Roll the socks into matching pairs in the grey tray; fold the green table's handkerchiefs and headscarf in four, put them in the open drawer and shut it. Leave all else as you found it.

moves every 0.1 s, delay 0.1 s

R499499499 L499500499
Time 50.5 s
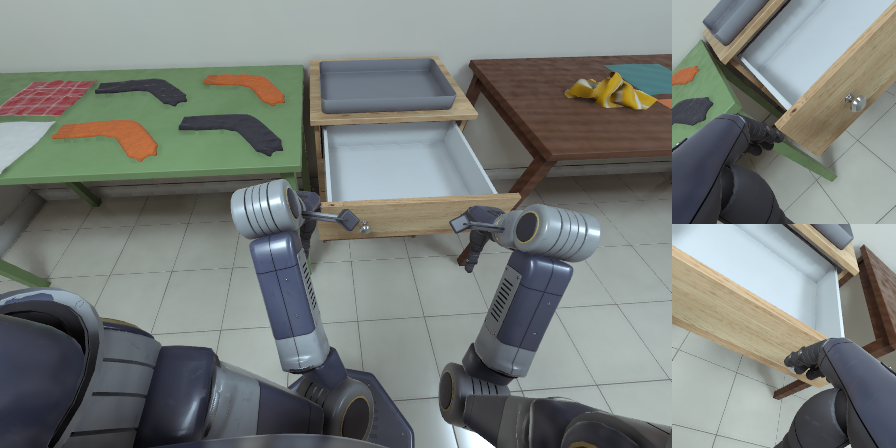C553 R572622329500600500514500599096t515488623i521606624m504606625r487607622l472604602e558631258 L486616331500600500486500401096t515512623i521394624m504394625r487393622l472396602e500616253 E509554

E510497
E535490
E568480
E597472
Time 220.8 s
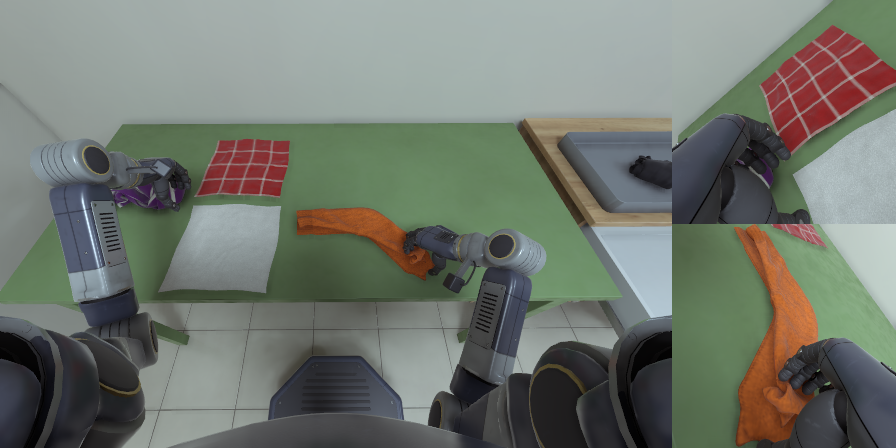C555 R553649324498600503438496578061t515509624i521584625m504584625r488585622l473587609e552633240 L407621352500600500501500400052t515486624i521420625m504420625r487419622l473417609e412619268 E500556

hold
hold
R500502500t500506500i500494500m500495500r500495500l500496500
R499502501
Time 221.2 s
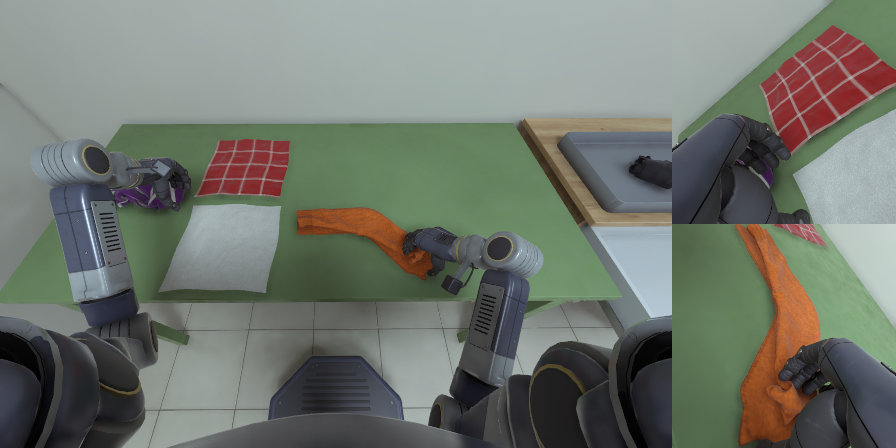C555 R553650324497600503438496578060t515509624i521584625m504584625r488585622l473587609e552633239 L407621352500600500501500400052t515486624i521420625m504420625r487419622l473417609e412619268 E500556

Rr500495500l500496500
R500502500t500505500i500495500m500496500r500495500l500496500
R500502500i500495500m500496501r500495500l500496500
R500502500t500504500i500495500m500496501r500495500l500496500
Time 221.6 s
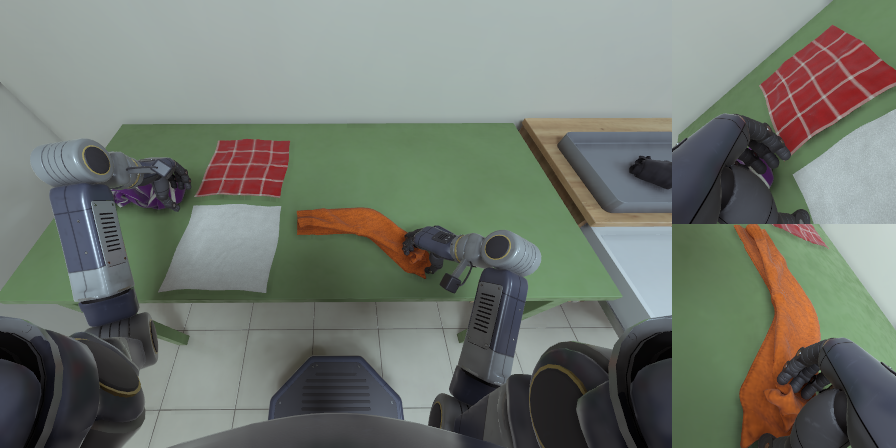C555 R552650325497600503437496578049t515515624i521578625m504579625r488578622l473581609e552633240 L407621352500600500501500400052t515486624i521420625m504420625r487419622l473417609e412619268 E500556

R500502500t500504500i500495500m500496500r500495500l500496500
R500502500t500504500i500495500m500495500r500494500l500496500
R500502500t500504500r500494500l500496500
R500502500t500504500i500495500m500496500r500494500l500496500
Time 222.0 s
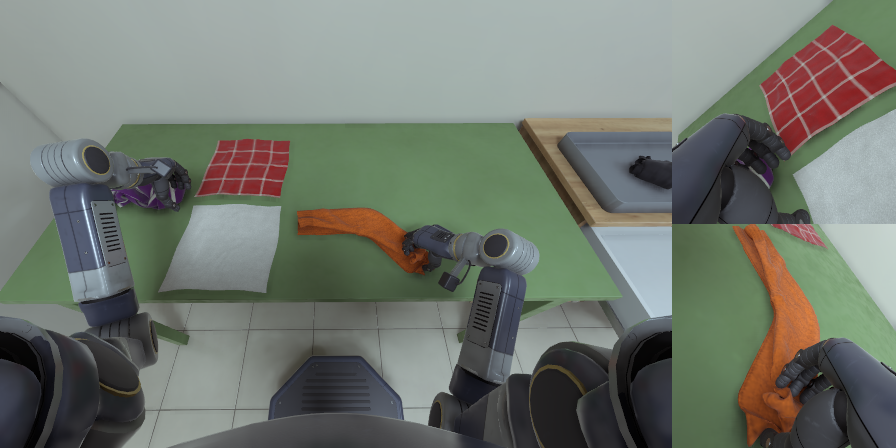C555 R552650326497600504437496578040t515519624i521574625m504574625r488572622l473576609e552633240 L407621352500600500501500400052t515486624i521420625m504420625r487419622l473417609e412619268 E500556

R500502500t500504500i500495500m500496500r500494500l500496500
R500503500t500504500m500496500r500494500l500496500
R499503500t500504500i500495500m500496501r500494499l500496500
R500503500t500504500i500495500m500496501r500494499l500495500
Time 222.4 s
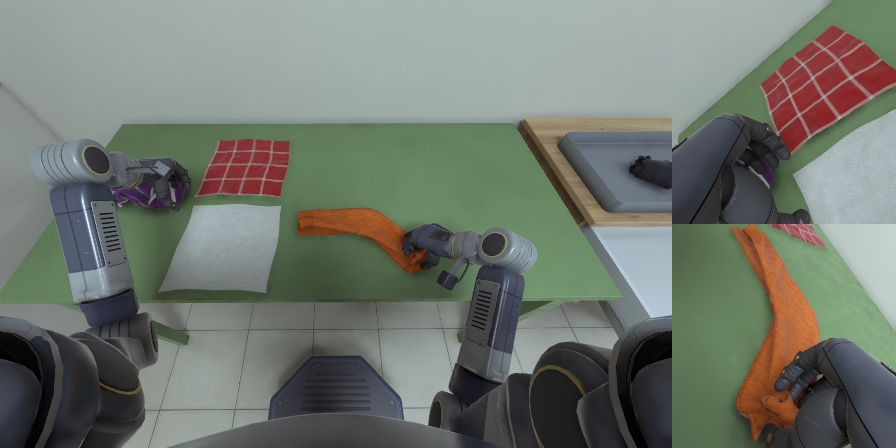C555 R551650327497600504437495578031t515524624i521570625m504570625r488565622l473571609e552633241 L407621352500600500501500400052t515486624i521420625m504420625r487419622l473417609e412619268 E500556

R500503500t500505500i500495500m500496500r500494500l500495500
R500503500t500505500i500495500m500495500l500495500
R500503500t500505500i500495500m500495500r500495500l500494500
R500503499t500505500i500495500r500494500l500494500
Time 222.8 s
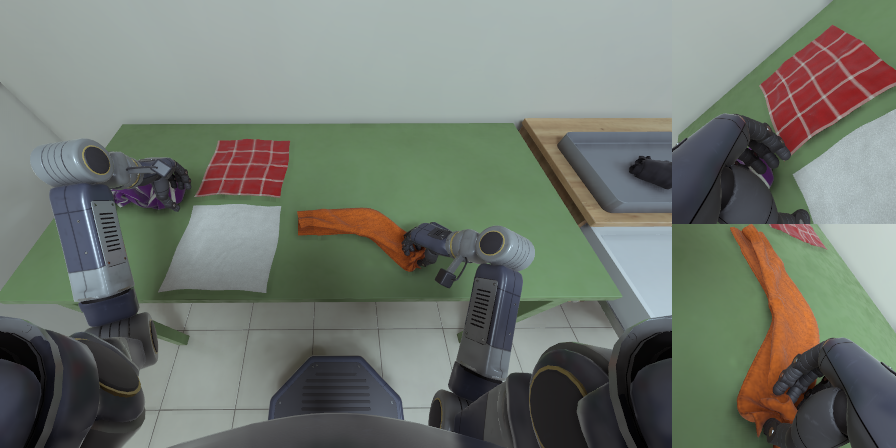C555 R551649328497600504437495578021t515529624i521565626m504565625r488558622l472565610e553633241 L407621352500600500501500400052t515486624i521420625m504420625r487419622l473417609e412619268 E500556

R500504499t500505500i500494500m500495500r500494500l500494500
R500504500t500505500i500494500m500495500r500494500l500494500
Rt500506500i500494500r500494499l500494500
Rt499506499i500493499m500495500r500495499l500494500
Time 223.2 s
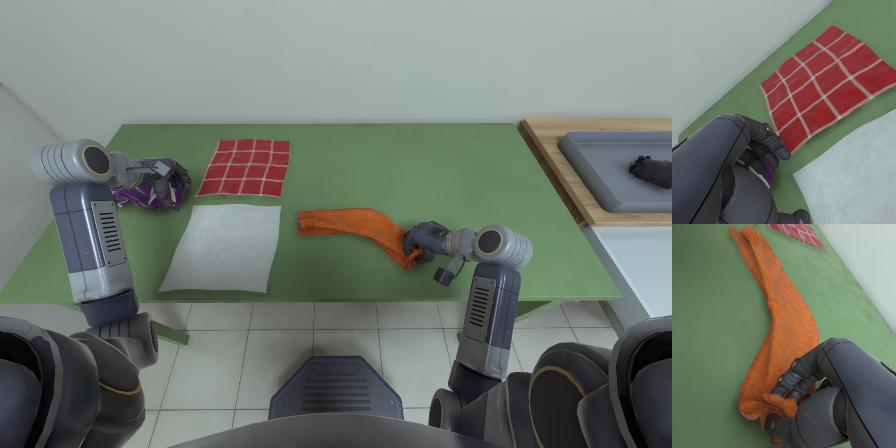C555 R550649328497600504437495578012t516533625i521560626m504560625r488551622l472557610e553633242 L407621352500600500501500400052t515486624i521420625m504420625r487419622l473417609e412619268 E500556

Rt499507499i500492499m500495500l500494500
Rt499507499i500498499m500495500r500498500l500495500
Rt499505500m500494500
Rt500508497i499494498m500497499r500501500l501500499
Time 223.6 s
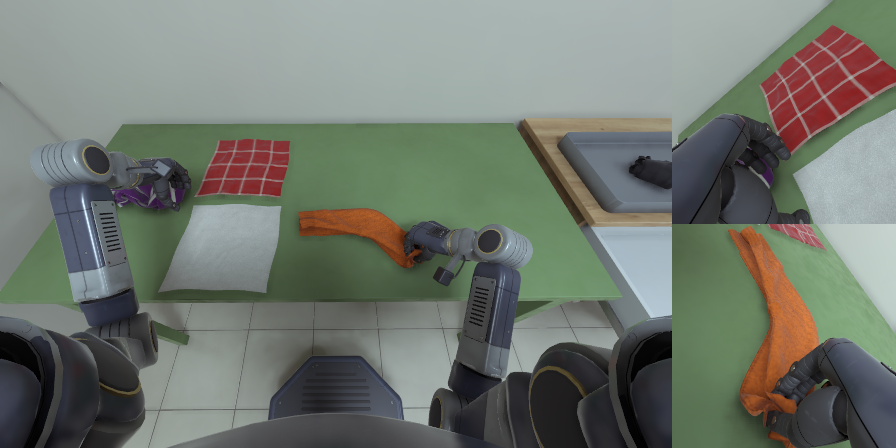C555 R550649328497600504437495578006t516536625i521557626m504557626r487548622l472550610e553633242 L407621352500600500501500400052t515486624i521420625m504420625r487419622l473417609e412619268 E500556

Rt502521492i499486496m501494497
Rt503533484i498480492m501491495r500501500l500501500
Rt504536482i498479491m501490495
hold
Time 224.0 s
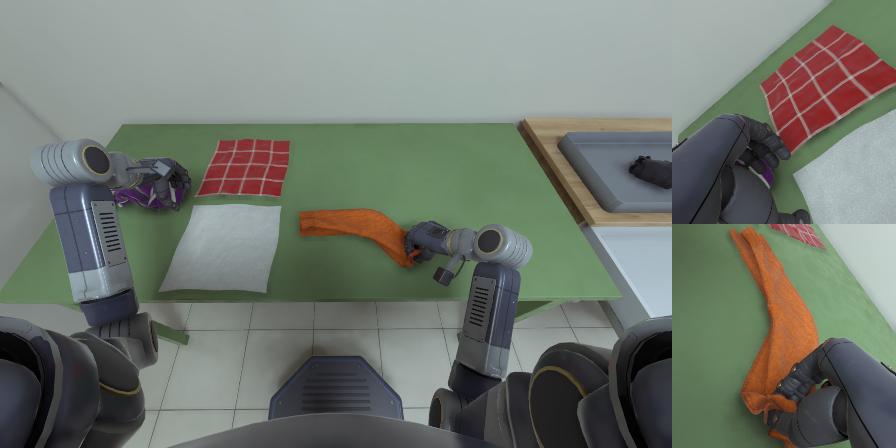C555 R550649328497600504437495578003t514537625i518555626m504556625r487549621l472551609e553633242 L407621352500600500501500400052t515486624i521420625m504420625r487419622l473417609e412619268 E500556

R502504498i501479491
hold
hold
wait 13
R500499500496500497500
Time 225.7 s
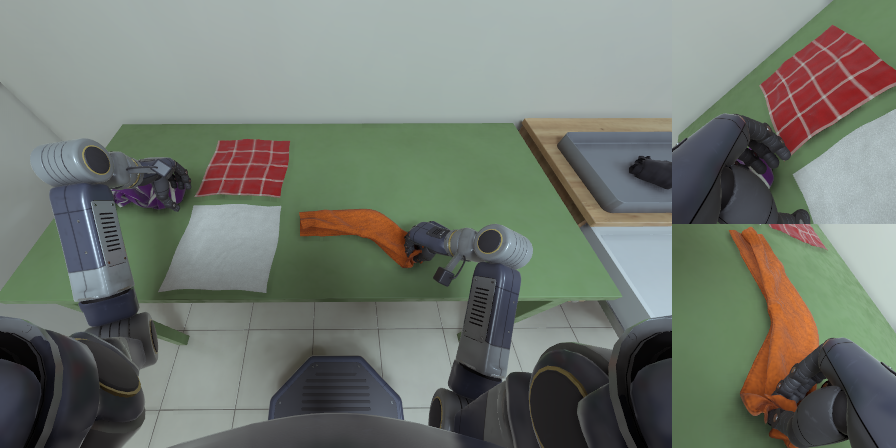C555 R550649328497600504437496578003t515538625i520554626m504556625r487549622l472551609e553633242 L407621352500600500501500400052t515486624i521420625m504420625r487419622l473417609e412619268 E500556

R499494501492500494500
R496490502490499493500
R495487504490499492500
R494488505489499491500
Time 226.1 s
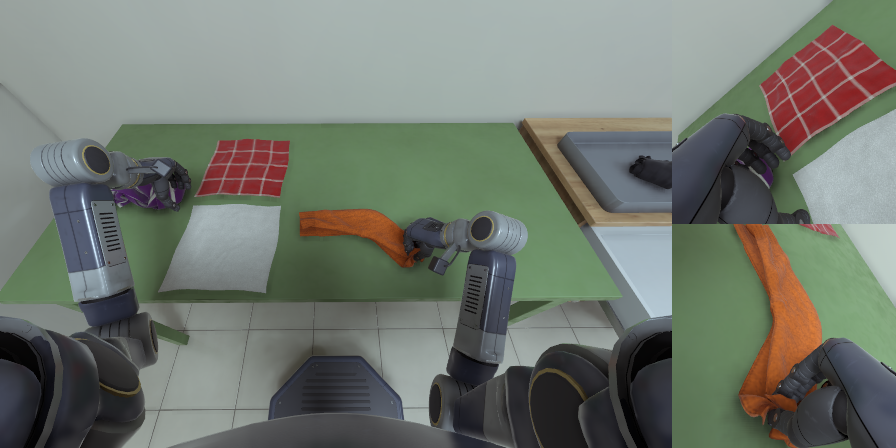C555 R549647328505600494437508577003t515538625i520554626m504556625r487549622l472551609e554633249 L406621352500600500501500400052t515486624i521420625m504420625r487419622l473417609e412619268 E500556

R492491506487498490500
R491493509486498489500
R491494511487499488500
R492496509490499490500
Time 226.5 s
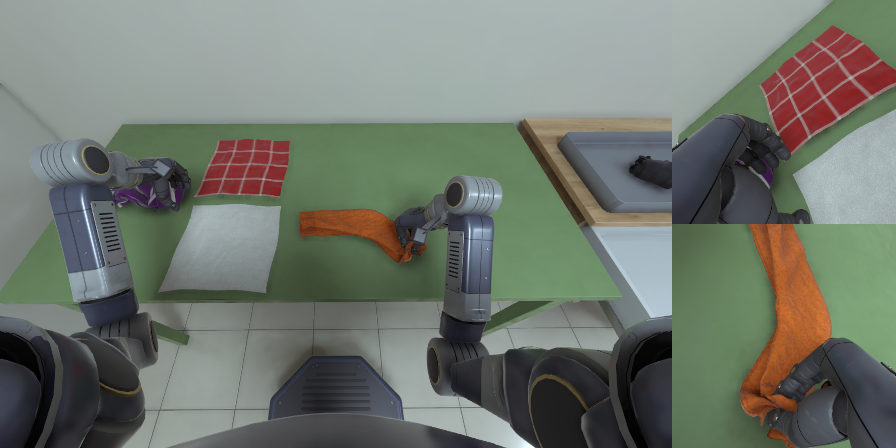C555 R546643331521595475438532572002t515537625i520554626m504556625r487549622l472551609e555631266 L406620352500600500501500400052t515486624i521420625m504420625r487419622l473417609e412619268 E500556

R492497508492498493500e512490524
R492498507493498495500e530487525
R495501507492499494500e537484526
R495504508491499492500e529480528
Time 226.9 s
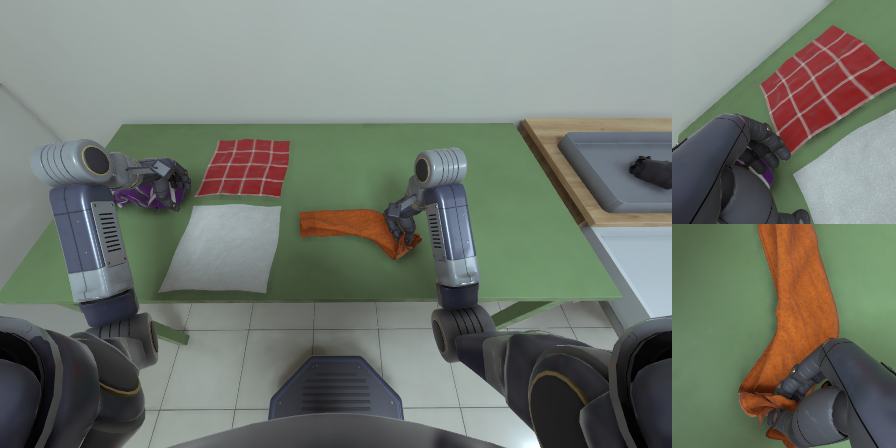C555 R543641334533587463442550565002t515537625i520554626m504555625r487549622l472551609e561626278 L407621351500600500501500400052t515486624i521420625m504420625r487419622l473417609e412619268 E500556

R493506509490499491500e516479529
R491508509491499492500e503482526
R491509508492498493500
R492509507493498493500
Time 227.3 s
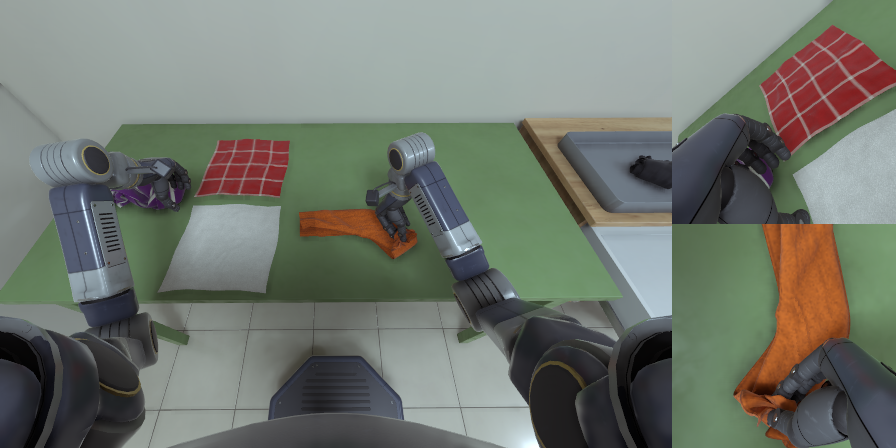C555 R540643338545575451449566555002t515537625i520553626m504555625r487549622l472551609e569617290 L406621351500600500501500400052t515486624i521420625m504420625r487419622l473417609e412619268 E500556

R495508505494499495500
R498504502497500498500
R500501500
R501500499501500500500
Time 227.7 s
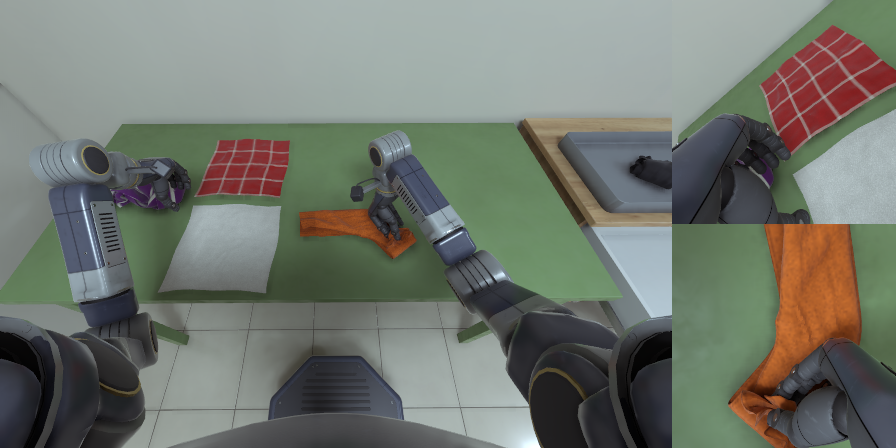C555 R538646340551567446454575548002t515537625i520553626m504555624r487549622l472551609e565613296 L407621351500600500501500400052t515486624i521420625m504420625r487419622l473417609e412619268 E500556

hold
R500499499t504534484i500482492
R499496501501500501500t503521491i500492496m500498499r500506501l499506501
R499494501502500502500t501500498i502508500m500508500r500513501l499513501
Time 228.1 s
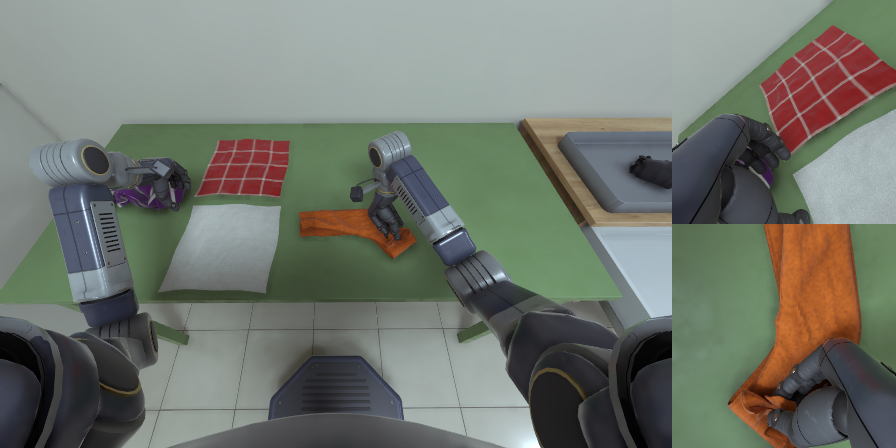C555 R538646340551567446454574549002t515537625i519553626m504555624r487549622l472551609e565613296 L407620351500600500501500400052t515486624i521420625m504420625r487419622l473417609e412619268 E500556

R499494501503500503500t501488500i503514501m500513501r500517501l500516500
R499495501503500503500t500486500i502514500m500512501r500511499l501514499
R499495501503500503500t500487501m500508501r500508499
R499495500503500502500t500496500i500503499m500502500r500505499
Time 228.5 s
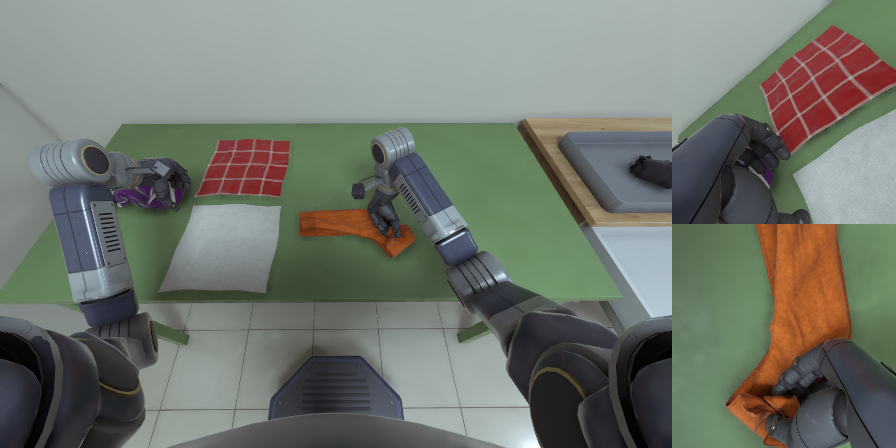C555 R537644342549571449451570551022t515529624i521566626m504566625r487564622l472566610e566614295 L407620351500600500501500400052t515486624i521420625m504420625r487419622l473417609e412619268 E500556

R499496500502500502500l500502500
R499497500502500503500
R499498501503500503500
R500497500503500503500
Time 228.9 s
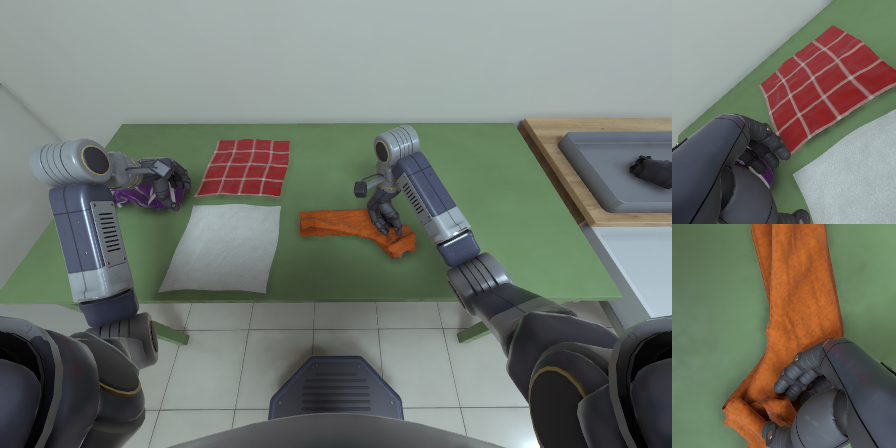C555 R536643342546575452448567554029t515525624i521569625m504569625r487569621l472571609e566614295 L407621351500600500501500400052t515486624i521420625m504420625r487419622l473417609e412619268 E500556

R500495500504500504500
R500492500506500505500
R500491499507500506500
R500490499508500507500
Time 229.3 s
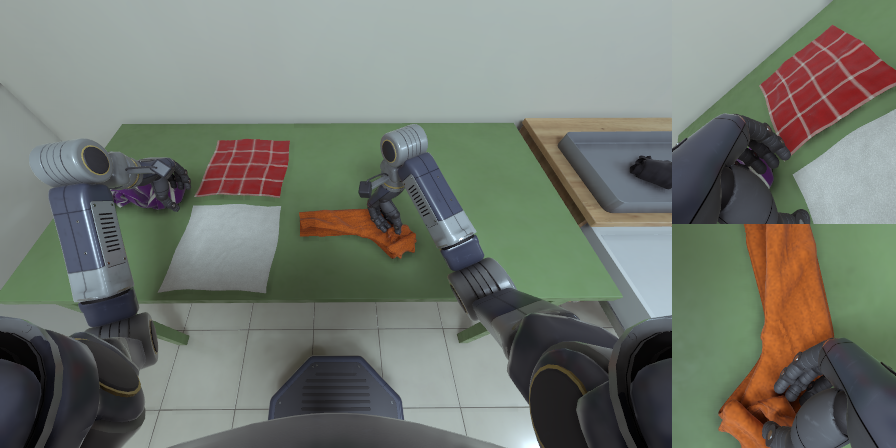C555 R536641343541580457445559558029t515525624i521569625m504569625r487569621l472571609e567615293 L407621351500600500501500400052t515486624i521420625m504420625r487419622l473417609e412619268 E500556

R501489499509500508500
R502490498509500509500
R503491497509500509500
R503491496509500509500
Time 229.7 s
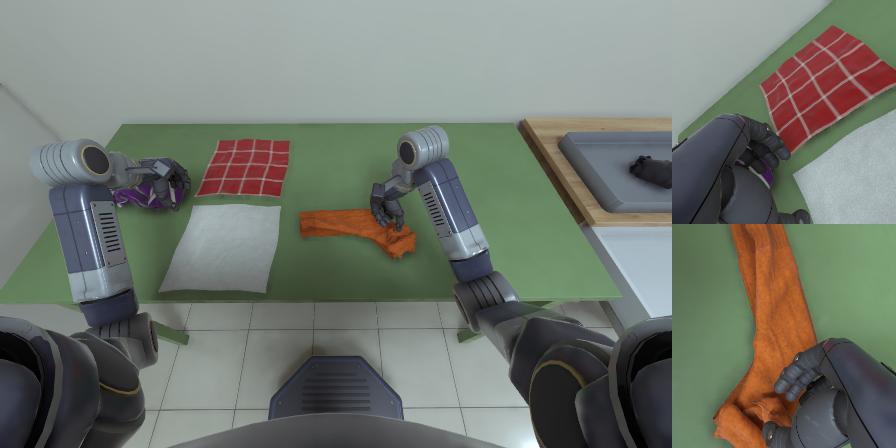C555 R535637343530590468438544565029t515525624i521569625m504569625r487569621l472571609e569619287 L407620351500600500501500400052t515486624i521420625m504420625r487419622l473417609e412619268 E500556

R504492495510500509500
R506492494510500509500
R507493493509500509500
R507494492509500508500
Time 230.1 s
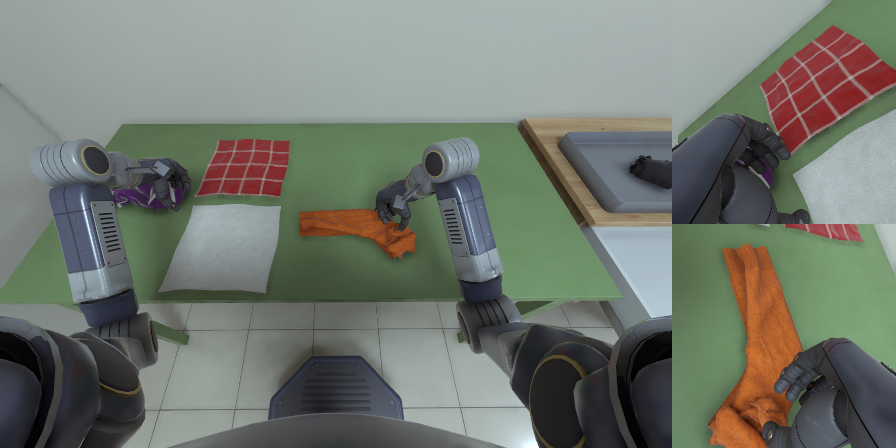C555 R536633342517597482433524570029t515525624i521569625m504569625r487569621l472571609e570624279 L407621351500600500501500400052t515486624i521420625m504420625r487419622l473417609e412619268 E500556

R507495491508500508500
R508496492507500507500
R507497492507500506500
R506498493505500505500
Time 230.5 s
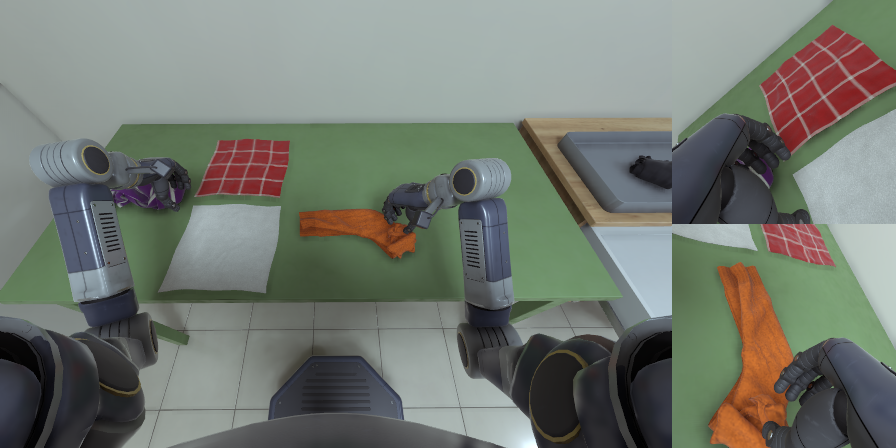C555 R539631339505600495431507572029t515525624i521569625m504569625r487569621l472571609e569628269 L406620351500600500501500400052t515486624i521420625m504420625r487419622l473417609e412619268 E500556

hold
R501500499501500501500
hold
hold
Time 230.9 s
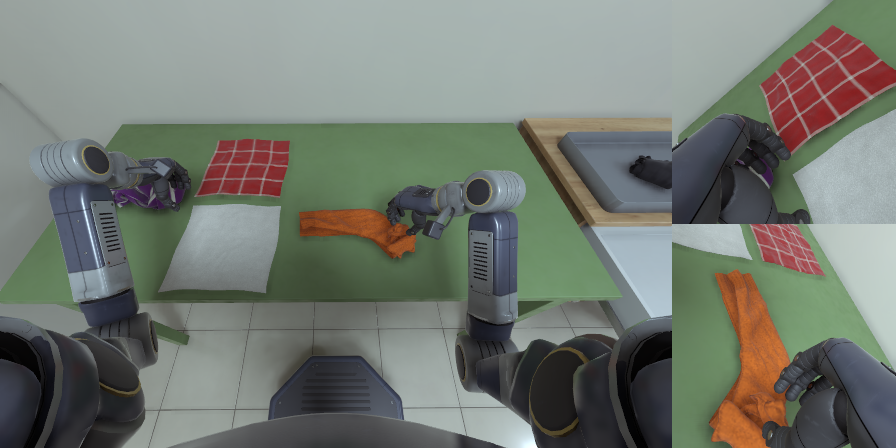C555 R540631338500600500431500572029t515525624i521569625m504569625r487569621l472571609e567630264 L406620352500600500501500400052t515486624i521420625m504420625r487419622l473417609e412619268 E500556

R504501493503501503500t500495500i500505500m500505500r500505500l500505500
R507503487507502506500
R508506484510503509500
R509508484512503510500
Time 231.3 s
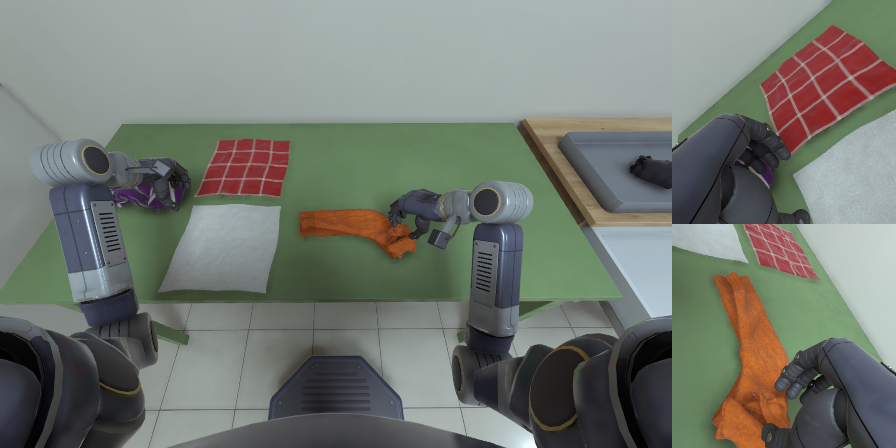C555 R542632336495600505432493573036t515522624i521572625m504572625r487573621l472575609e564632258 L406621351500600500501500400052t515486624i521420625m504420625r487419622l473417609e412619268 E500556

R508510486513503511500
R506512489513504511500
R504515493510503508500
R502516497507502506500
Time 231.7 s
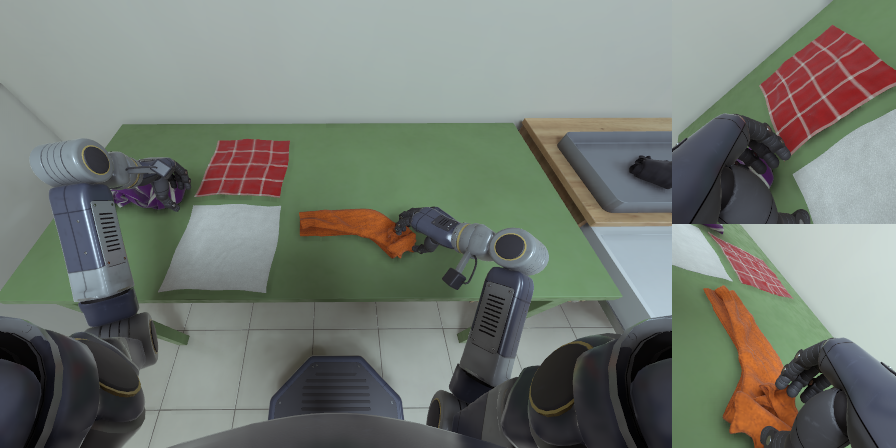C555 R544636331479595525440467573039t515520624i521573625m504574625r487574621l472576609e549633239 L406620352500600500501500400052t515486624i521420625m504420625r487419622l473417609e412619268 E500556

R501517500505501504500
R500517500504500503500
R499516500503499502500
R499514501502500502500
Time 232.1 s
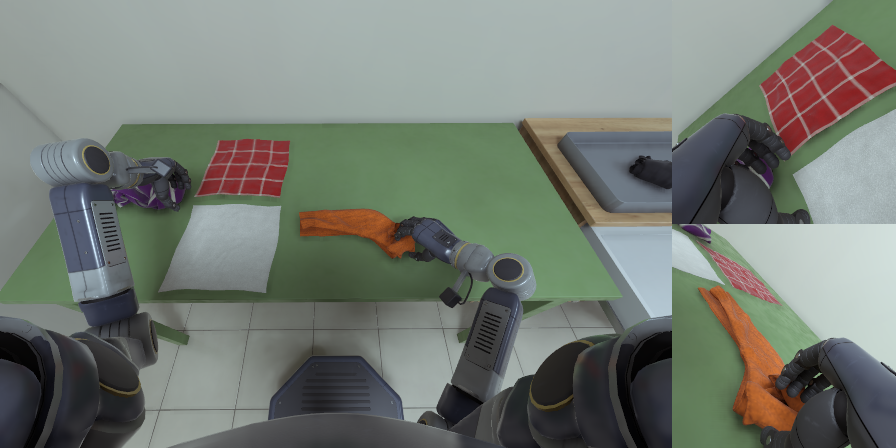C555 R544643331473590534444457571039t515520624i521573625m504574625r487574621l472576609e542631233 L407621352500600500501500400052t515486624i521420625m504420625r487419622l473417609e412619268 E500556

R499508501501500501500
hold
hold
hold
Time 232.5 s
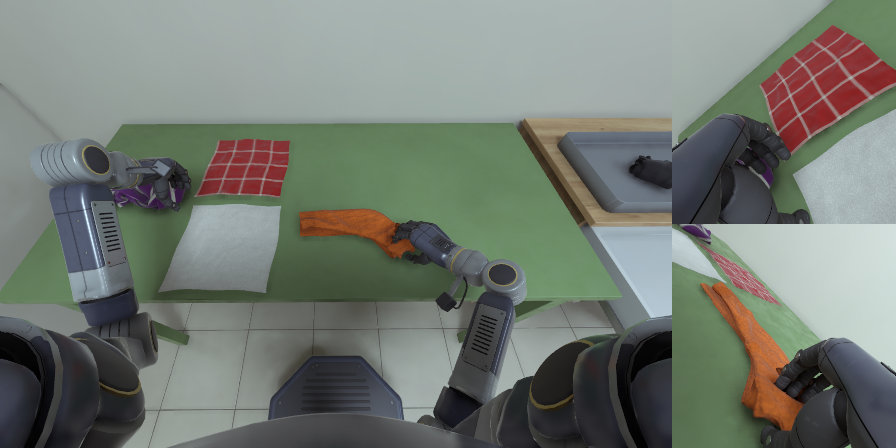C555 R544647332472589535444455570038t515520624i521573625m504574625r487574621l472576609e542631232 L407620352500600500501500400052t515486624i521420625m504420625r487419622l473417609e412619268 E500556

hold
R500501500t500505500i500496500m500495500r500495500l500496500
R499501501
R498502501t500505500i500496500m500495500r500495500l500496500
R499501501t500504500i500496500m500495500r500495500l500495500
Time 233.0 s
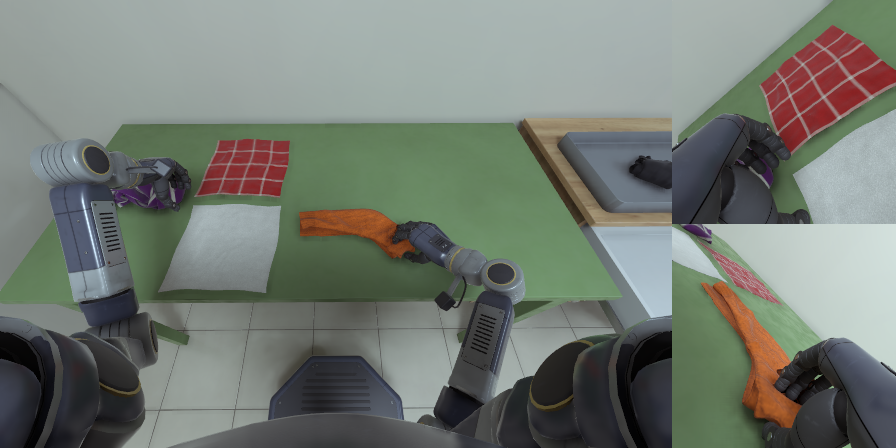C555 R543647332472589535444455570030t515525624i521570625m504569625r487570621l472572609e542631232 L407621352500600500501500400052t515486624i521420625m504420625r487419622l473417609e412619268 E500556

R499501501t500503500i500496500m500495500r500495500l500495500
R499501501t500503500i500496500m500495500r500495500l500495500
R499501501t500503500i500496500m500495500r500495500l500494500
R499501501t500503500i500496500m500495500r500495500l500494500
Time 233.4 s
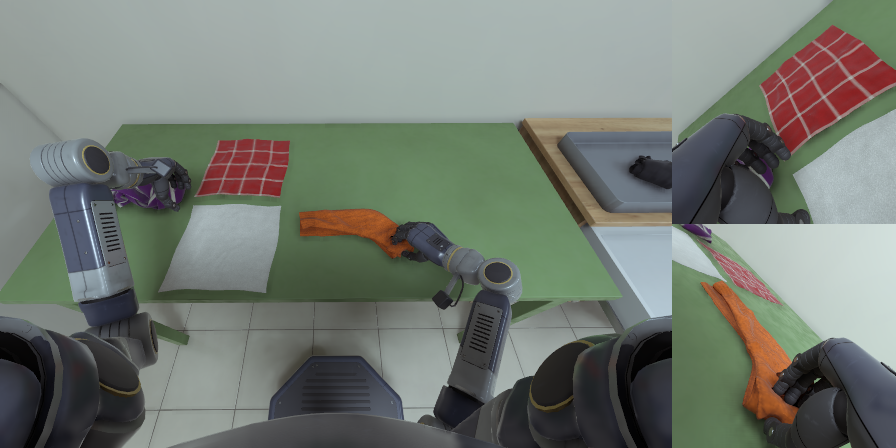C555 R543648333472589535444455570021t515529624i521566625m504564626r487564621l472567609e542631232 L407621352500600500501500400052t515486624i521420625m504420625r487419622l473417609e412619268 E500556

R499502501t500503500i500496500m500494500r500495500l501494500
R499502502t500503500i500496500m500494499r500495500l501494500
Rt500503500i500496500m500494499r500495500l500494500
R499502501t499503500i500495500m500495500r500495500l500494500
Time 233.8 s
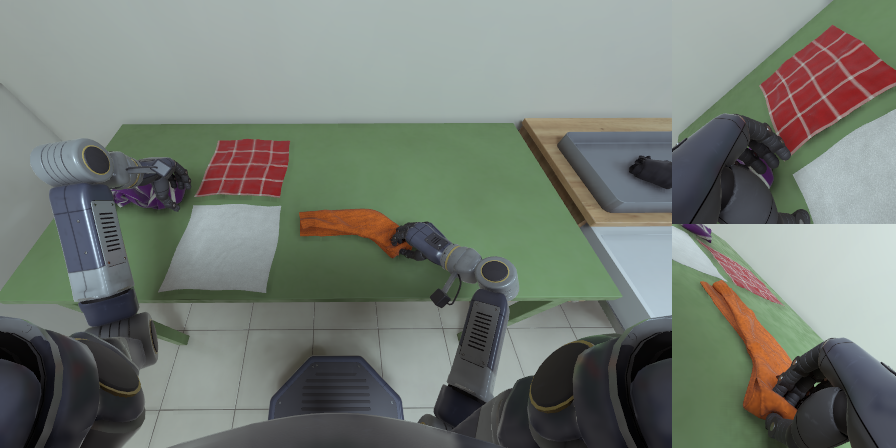C555 R542648334472589535444455570011t516533624i521561625m504557625r487558622l473559610e543631232 L407620352500600500501500400052t515486624i521420625m504420625r487419622l473417609e412619268 E500556

Rt499503500i500495500m500495500r500495500l500494500
R500501500t500503501i500495500m500495500r500495500l500494500
Rt500504500i500494499m500494499r500495500l500495500
Rt500501500i500493499m500493499r500495500
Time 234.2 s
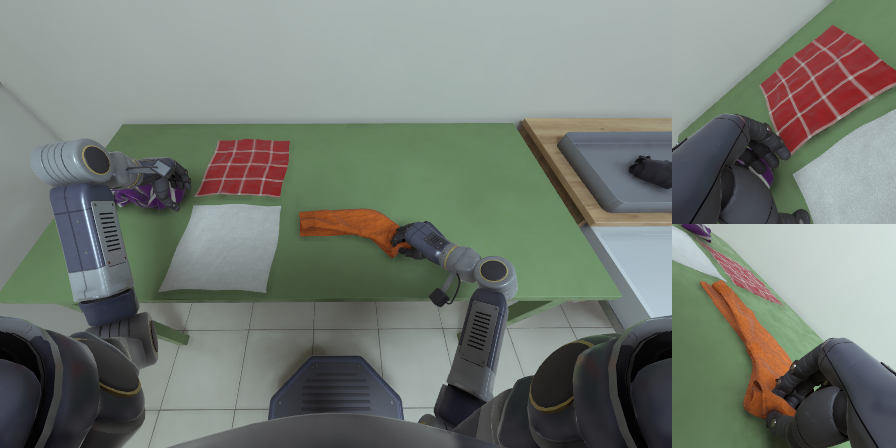C555 R542648334472589535444455570006t515535625i521557626m504554627r487552622l472551610e543631232 L407621352500600500501500400052t515486624i521420625m504420625r487419622l473417609e412619268 E500556

Ri500493499r500496500
Ri500493499m500497498
Ri499493498
Rt500508498i499495498m500495498
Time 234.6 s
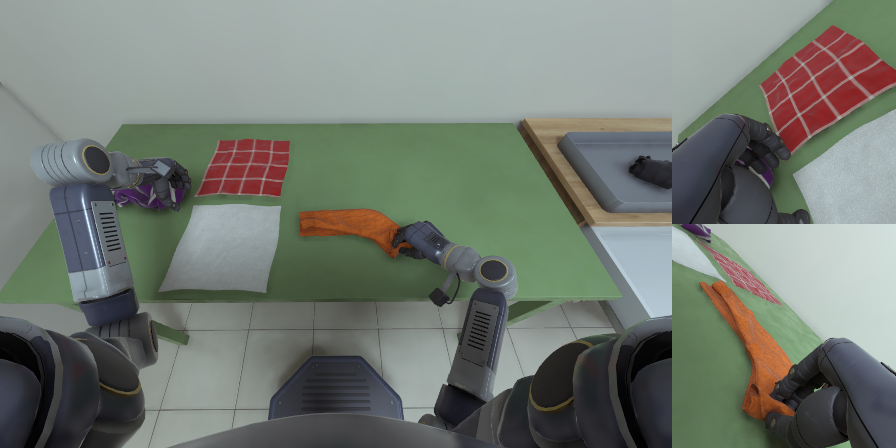C555 R542648334472589535444455570004t515534625i522553626m504552627r487548622l472549610e543631232 L407621352500600500501500400052t515486624i521420625m504420625r487419622l473417609e412619268 E500556

Rt502521493i498489495m501491496
Rt503532486i498483492m501488494
Rt504535483i498481491m501487493
hold
Rt504534483i496481491
Ri496480491
R501498500498500498500t504534483
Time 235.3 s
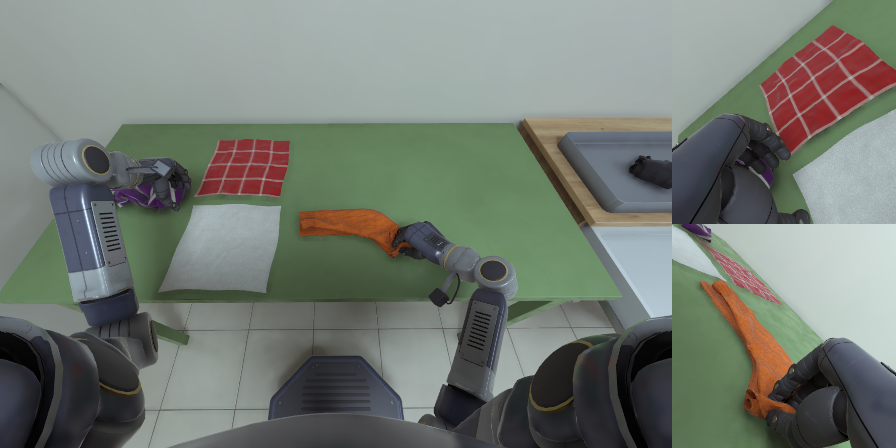C555 R542649334472589535444455569000t515536624i523553626m502551626r487547622l472549610e543631232 L407621352500600500501500400052t515486624i521420625m504420625r487419622l473417609e412619268 E500556

R500494501495499496500
R499492502492498494500t504535483m504487493
R499491502491498493500
R498489502491498492500
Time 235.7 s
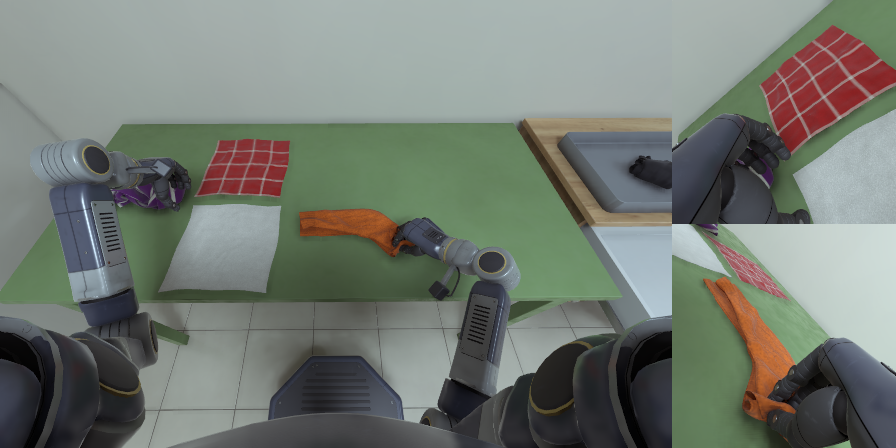C555 R541647335476593528441463572000t515536624i522552626m501550626r487547622l472549610e547632235 L407621352500600500501500400052t515486624i521420625m504420625r487419622l473417609e412619268 E500556

R497489502490497491500i497479490
R497490503489497491500m504487494
R497491504489497490500
R496492505489497490500
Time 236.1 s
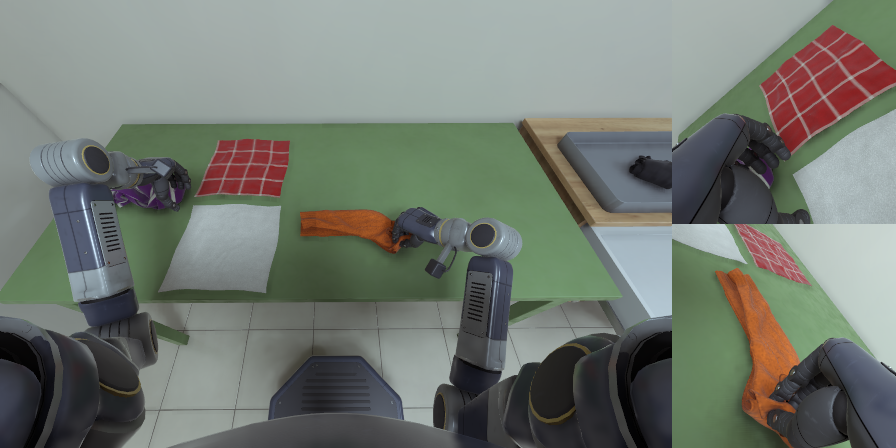C555 R540643335489599513434483573000t515537624i520553626m501550626r487547622l472549610e556633246 L407620352500600500501500400052t515486624i521420625m504420625r487419622l473417609e412619268 E500556

R494492506489496489500
R493493506488496488500e525489542
R493493507488496488500
R493494508489496488500
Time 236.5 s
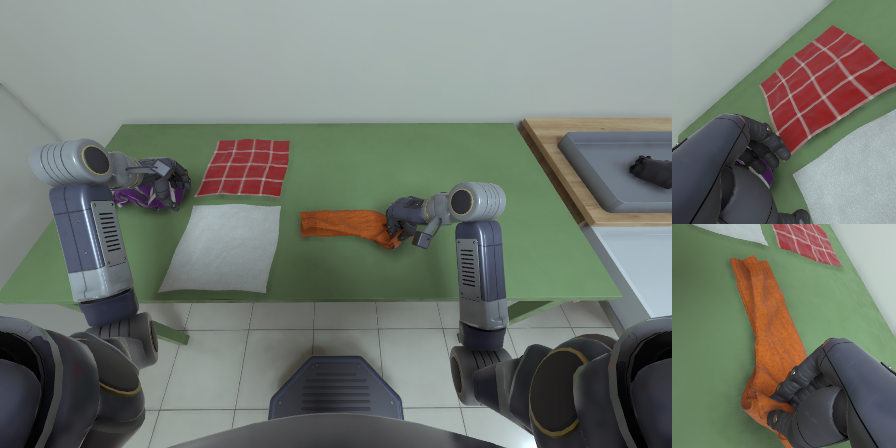C555 R538639337506600495429508570000t515537624i520553626m502549627r487547622l472549610e567630263 L407621352500600500501500400052t515486624i521420625m504420625r487419622l473417609e412619268 E500556

R492494509489495488500
R491496509488495488500
R491498509488495488500
R490501509489495487500
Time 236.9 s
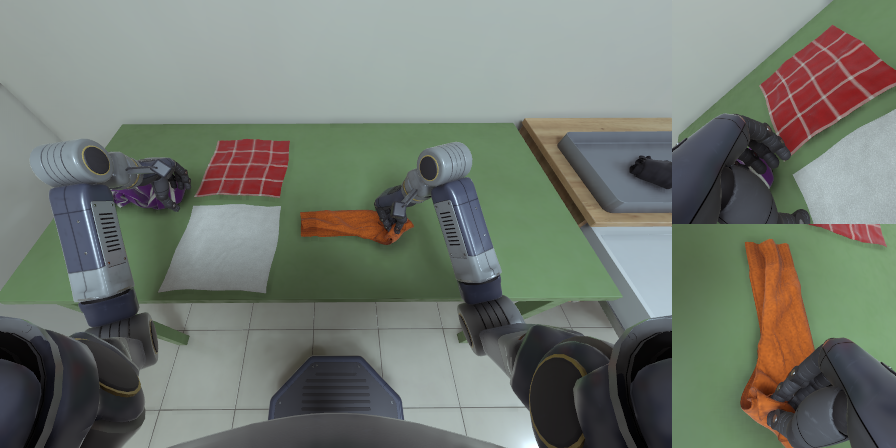C555 R536637341526594478429534561000t515537624i520553626m502549626r487547622l472549610e571622282 L406621351500600500501500400052t515486624i521420625m504420625r487419622l473417609e412619268 E500556

R489503510490494487500
R489506510491494487500
R489508509491494488500
R489508508492494488500
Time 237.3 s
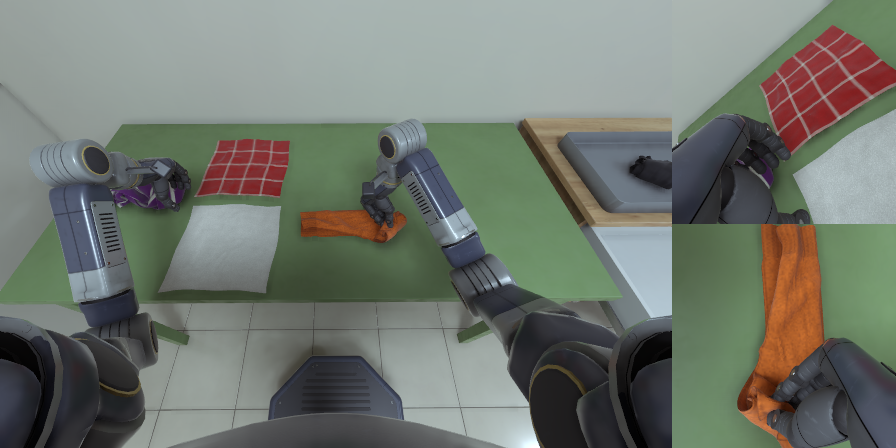C555 R532638345547582467434558548000t515537624i520553626m502549626r487547622l472549610e567613296 L407621351500600500501500400052t515486624i521420625m504420625r487419622l473417609e412619268 E500556

R489508508493494489500
R491508506494495491500
R492508505496496493500
R493509504497497495500
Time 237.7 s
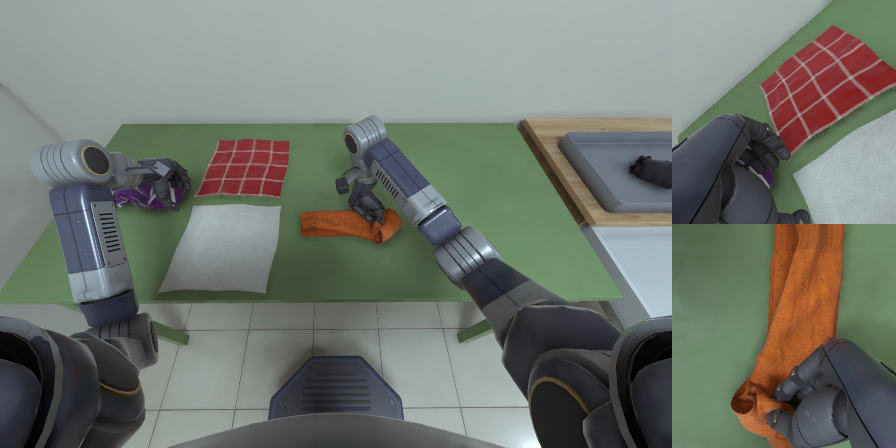C555 R527642349563568462442574534000t516537624i520553626m502548626r487547622l472549610e559605304 L407621351500600500501500400052t515486624i521420625m504420625r487419622l473417609e412619268 E500556

R494509503498497495500
R494508502498497496500
R495507502498498497500
R497504501499499498500
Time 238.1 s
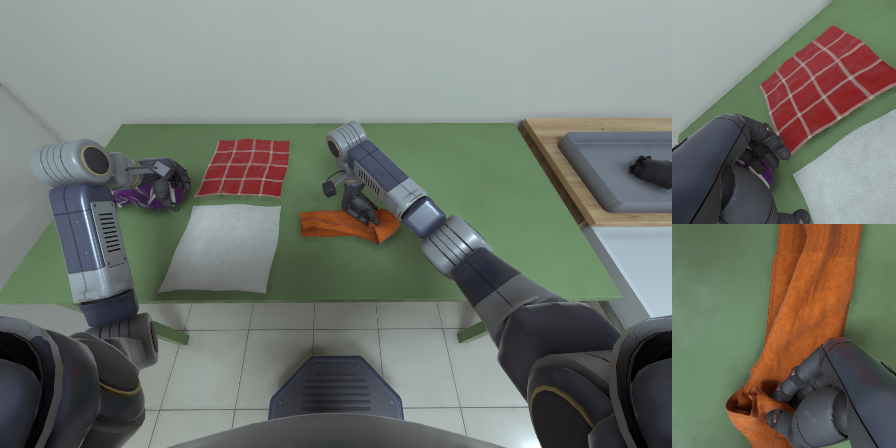C555 R524645351570561463446580528000t516537624i520553626m502548626r487547622l472549610e552602307 L407621351500600500501500400052t515486624i521420625m504420625r487419622l473417609e412619268 E500556

R499502499500499499500
R501500499
hold
hold
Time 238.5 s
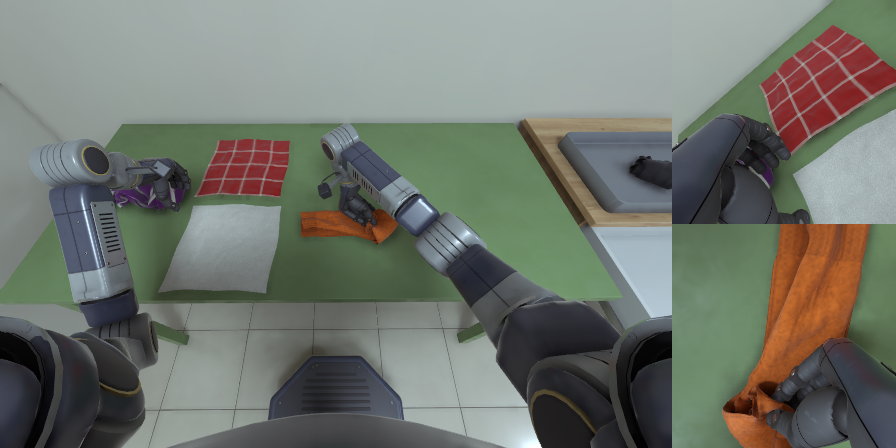C555 R523647351572559463448581527000t516537624i520553626m502548626r487547622l472549610e550601308 L407621351500600500501500400052t515486624i521420625m504420625r487419622l473417609e412619268 E500556

hold
hold
R502499498
hold
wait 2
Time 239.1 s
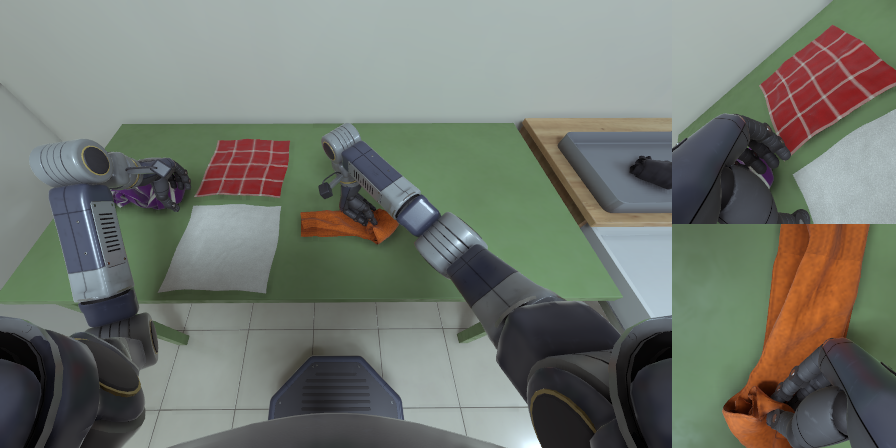C555 R524646351572559463448581527000t516537624i520553626m502548626r487547622l472549610e551601308 L407621351500600500501500400052t515486624i521420625m504420625r487419622l473417609e412619268 E500556

hold
R500497500501500501500t503533484i499480491m503491494r500501500l500501500
R499494500502500503500t502519492i500492496m502499497r500508501l499507501
R498493500502500504500t500499498i501510500m501512499r500513501l498515501
R498494500501500503500t499489500i499515500m501515500r500522501l500519500
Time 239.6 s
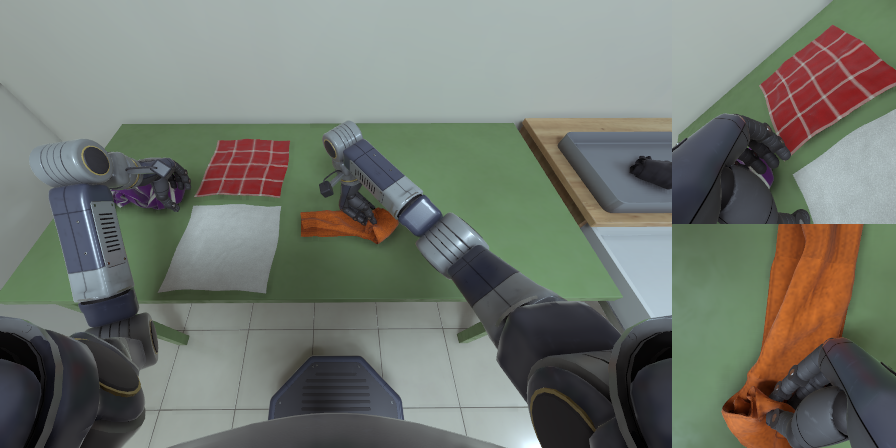C555 R523645351570561464445579528000t516537624i521554626m503551626r487551622l472553610e552601307 L407621351500600500501500400052t515486624i521420625m504420625r487419622l473417609e412619268 E500556

R499495500501500503500t498485501i500516500m501518500r500516500l501515499
R499495500502500503500t499488501i500509499m501511500r500508499l502507499
R499496500502500503500t500496500i500503499l501503499
R499497500502500503500i500499500m500500499
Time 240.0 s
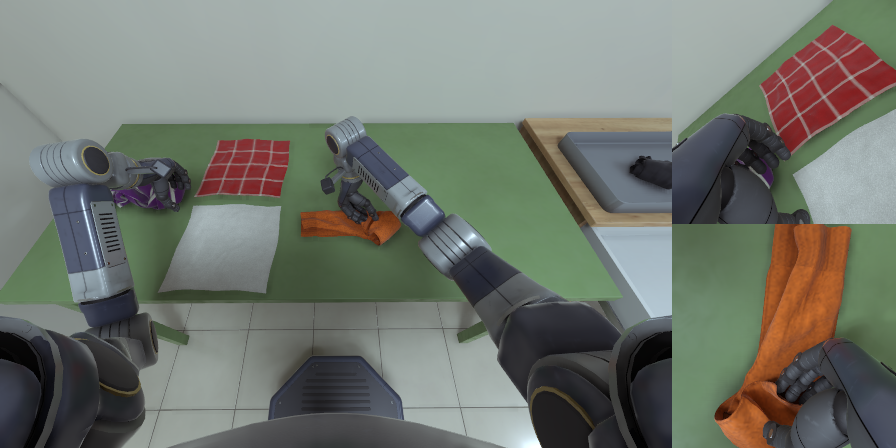C555 R522643352567565466442576530030t515525624i521569625m504569625r487569622l472570610e553602307 L407621351500600500501500400052t515486624i521420625m504420625r487419622l473417609e412619268 E500556

R499497500502500504500m500499500
R499497500502500504500i500499500
R500495500503500505500
R500493500504500507500
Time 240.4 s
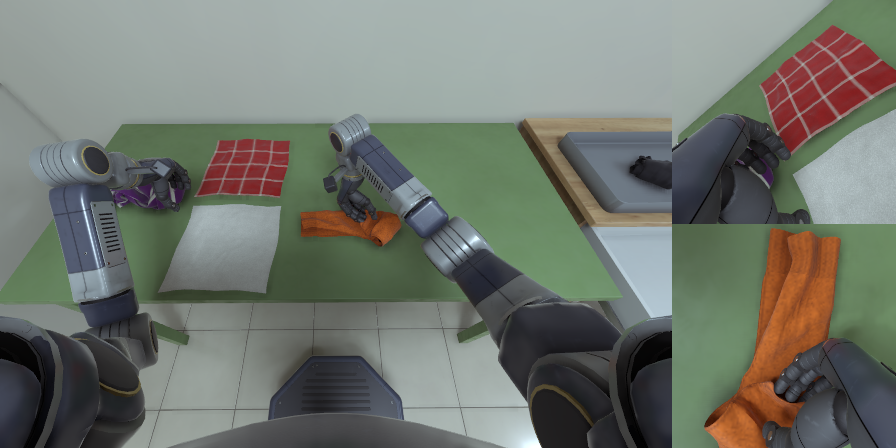C555 R521642352563570468438571532028t515525624i521568625m504568625r487568622l473571609e554603306 L407621351500600500501500400052t515486624i521420625m504420625r487419622l473417609e412619268 E500556

R501491499504500509500
R501490498505500511500
R502490499506500512500
R502490499507500513500
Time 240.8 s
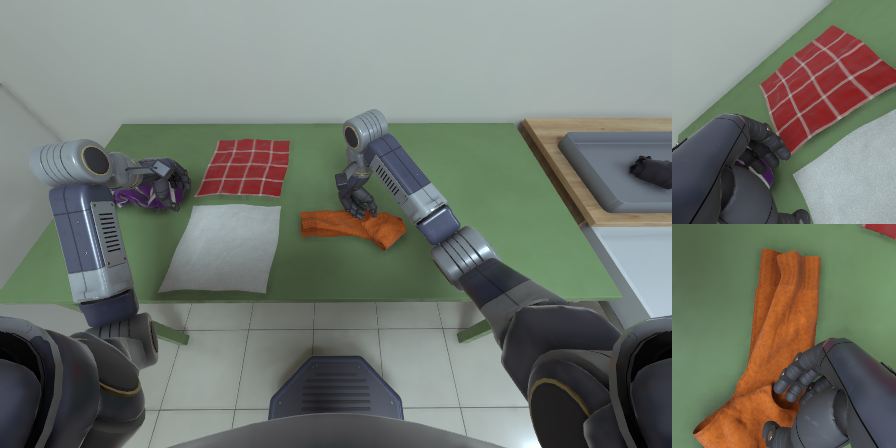C555 R520639353552581473428558537028t515525624i521568625m504568625r487568622l473571609e558606304 L407621351500600500501500400052t515486624i521420625m504420625r487419622l473417609e412619268 E500556

R503490498507500513500
R504490497507500513500
R505491497507500514500
R507492496507500514500
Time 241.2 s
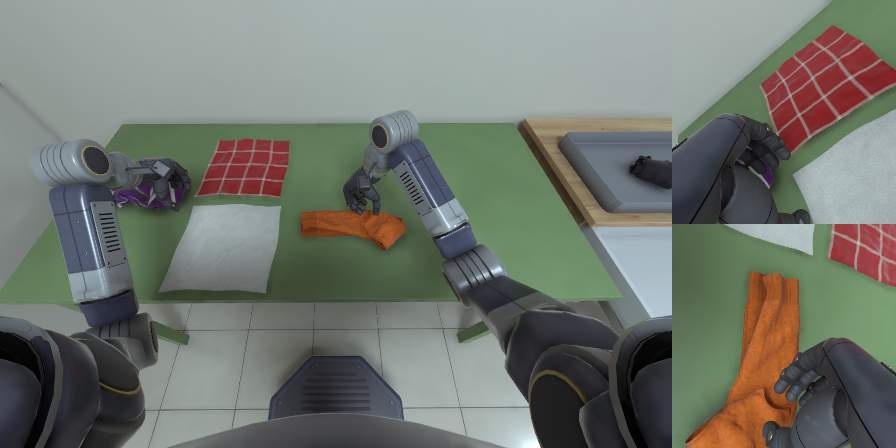C555 R521635353534593483418538542028t515525624i521568625m504568625r487568622l473571609e564612298 L407621351500600500501500400052t515486624i521420625m504420625r487419622l473417609e412619268 E500556

R509493495507501513500
R510493494507501513500
R510494493506500512500
R510495494505500511500e508510482
